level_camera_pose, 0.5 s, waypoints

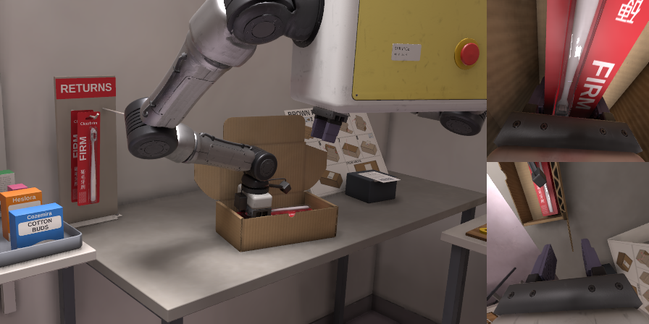R 228 258 1447, -23 97 -8, -44 -2 90, 44. L 37 474 1297, -5 99 10, 43 11 -90, 55. Base. Camera 496, 1 23 97, 100 -4 0
R557564612477597492456498590044 L509618574495599510543511410055 B500500500

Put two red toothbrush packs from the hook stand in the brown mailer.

R557565612 L509619574495599510543511410070
